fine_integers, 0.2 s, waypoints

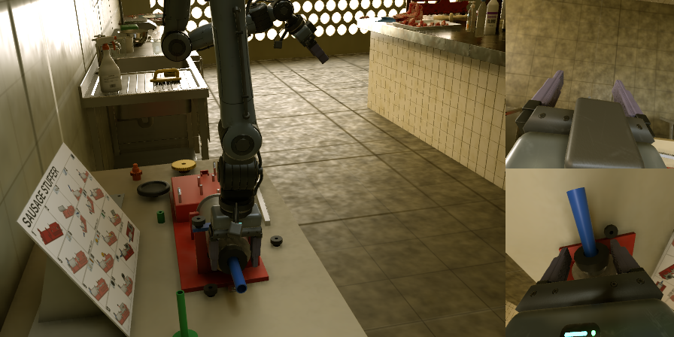R 23 -520 74, -7 10 -99, -100 0 7, 74. L 466 274 347, 64 6 -77, -3 -99 -10, 94. Base. Camera -101 -1440 643, 17 91 -37, 98 -20 -4
2282,-51999,7360,-21946,22064,1844,7393,46633,27437,34693,-28761,969,-10397,9400,0,0,0

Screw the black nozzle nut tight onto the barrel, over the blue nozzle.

2104,-52022,7333,-20558,20323,-1445,7393,46626,27489,34693,-28750,964,-10393,9400,-2,11,-2
